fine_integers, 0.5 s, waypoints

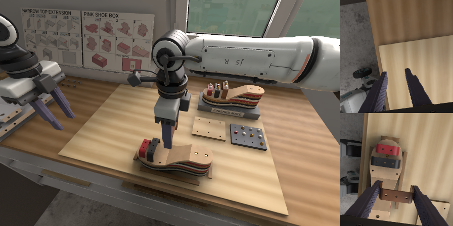R 421 62 118, 1 0 -100, 100 -6 1, 71. L 387 399 151, 0 0 -100, 100 -6 0, 40. Base. Camera 150 15 481, 70 13 -70, 19 -98 0
42060,6241,11849,22820,21527,71,7077,38699,39936,15107,-22828,-21570,1,3963,0,0,0

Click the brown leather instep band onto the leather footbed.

38698,8444,8167,22857,21603,29,6088,38708,39930,15098,-22830,-21569,-10,3963,-1,-1,0
